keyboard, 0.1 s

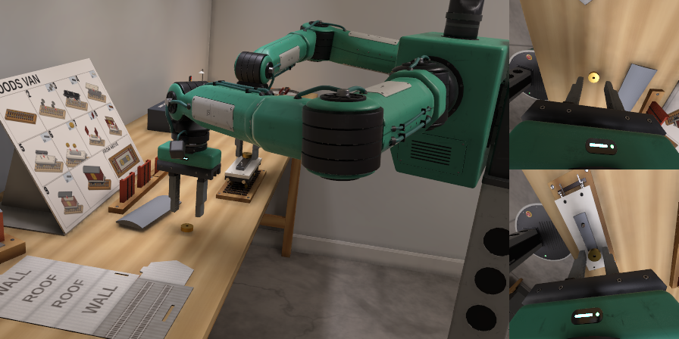R 14 387 1283, 0 100 0, -93 0 36, 32. L -96 412 972, 0 100 1, -95 0 31, 41. Base. Camera 463, 3 32 95, 100 -8 0

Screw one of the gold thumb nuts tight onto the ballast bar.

R> q12
